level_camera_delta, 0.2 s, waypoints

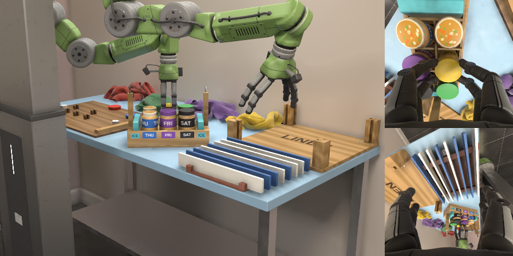R 210 310 1347, -16 94 31, -89 0 -46, 126, tips 18 -74 147, 18 74 147, -18 74 147, -18 -74 147. L -84 405 1737, 0 100 0, -4 0 100, 36, tips 19 25 145, 18 -27 145, -18 -26 145, -18 25 145. Base. Camera 532, 0 27 96, 100 0 0

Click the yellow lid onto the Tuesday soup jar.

R500500500500500500500i500500500m500500500r500500500 L499510500500500500485t499468485i503545476m503545476r503456477 B500500500
